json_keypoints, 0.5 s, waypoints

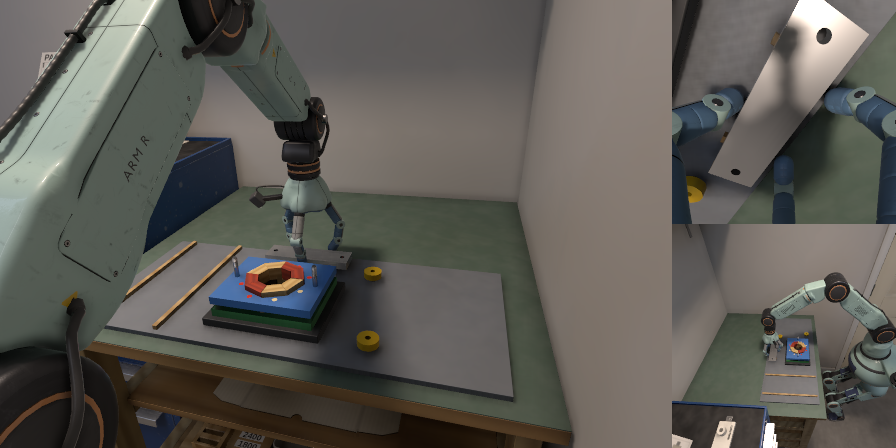R 560 15 36, 0 0 -100, 100 0 0, 70, tips 0 -43 147, 37 21 146, -37 21 147. Base. Camera -138 -256 417, 87 27 -41, 28 -96 -4
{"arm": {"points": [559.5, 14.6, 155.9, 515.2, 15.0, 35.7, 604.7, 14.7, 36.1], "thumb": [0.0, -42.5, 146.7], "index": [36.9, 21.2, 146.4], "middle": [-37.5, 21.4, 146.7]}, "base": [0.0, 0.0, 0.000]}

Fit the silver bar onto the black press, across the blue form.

{"arm": {"points": [559.0, 14.7, 152.4, 530.3, 15.0, 32.2, 589.1, 14.9, 32.6], "thumb": [0.0, -32.3, 145.6], "index": [28.3, 15.5, 146.1], "middle": [-27.0, 15.3, 146.2]}, "base": [0.1, 0.0, 0.000]}
